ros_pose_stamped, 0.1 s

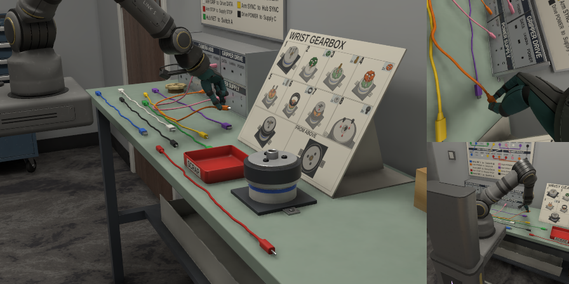R 499 -147 872, 22 -28 -93, 82 58 2, 1, tips 11 29 104, 13 47 105, 5 38 53. Base. Camera -57 -1496 1224, 35 89 -30, 93 -38 -4
pose: {position: {x: 0.4985, y: -0.1470, z: 0.8719}, orientation: {x: 0.455, y: 0.872, z: -0.076, w: 0.166}}
gripper: {position: 0.0011}
thumb: {thumb_x: 0.0113, thumb_y: 0.0287, thumb_z: 0.1040}
index: {index_x: 0.0135, index_y: 0.0469, index_z: 0.1054}
middle: {middle_x: 0.0055, middle_y: 0.0380, middle_z: 0.0529}
base: {forward: 0.0000, left: 0.0000, turn_left: 0.000}

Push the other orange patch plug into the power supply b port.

pose: {position: {x: 0.4960, y: -0.1023, z: 0.8726}, orientation: {x: 0.369, y: 0.912, z: -0.059, w: 0.168}}
gripper: {position: 0.0000}
thumb: {thumb_x: 0.0153, thumb_y: 0.0507, thumb_z: 0.0950}
index: {index_x: 0.0175, index_y: 0.0249, index_z: 0.0944}
middle: {middle_x: 0.0055, middle_y: 0.0381, middle_z: 0.0529}
